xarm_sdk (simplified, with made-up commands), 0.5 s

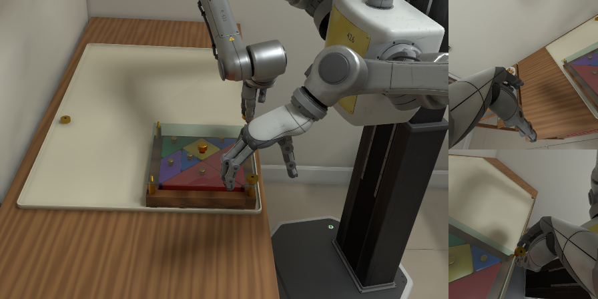R 375 40 120, 1 -1 -100, -25 -97 1, 19, tips 16 33 135, 26 69 136, 7 67 136, -11 45 63. L 472 423 234, 0 0 -100, -100 0 0, 104, tips 9 10 133, 25 -112 135, 6 -113 135, -11 -113 131. Base. Camera 750 1144 810, -23 -79 -57, -97 24 6
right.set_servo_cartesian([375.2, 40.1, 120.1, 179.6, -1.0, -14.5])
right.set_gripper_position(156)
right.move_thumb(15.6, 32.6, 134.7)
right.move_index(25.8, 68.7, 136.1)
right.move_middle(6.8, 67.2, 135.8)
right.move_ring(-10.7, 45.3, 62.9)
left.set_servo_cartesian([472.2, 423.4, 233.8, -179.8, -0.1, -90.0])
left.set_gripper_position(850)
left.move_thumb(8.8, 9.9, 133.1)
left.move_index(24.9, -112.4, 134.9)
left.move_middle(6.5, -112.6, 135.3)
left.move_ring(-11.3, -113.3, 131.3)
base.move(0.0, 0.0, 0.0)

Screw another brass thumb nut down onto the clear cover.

right.set_servo_cartesian([377.6, 38.5, 109.3, 181.9, 2.6, -14.4])
right.set_gripper_position(34)
right.move_thumb(16.5, 39.1, 133.2)
right.move_index(24.6, 63.3, 134.5)
right.move_middle(6.2, 65.4, 135.0)
right.move_ring(-10.8, 44.3, 66.0)
left.set_servo_cartesian([472.1, 423.3, 233.8, -179.8, -0.1, -90.0])
base.move(0.0, 0.2, 0.0)
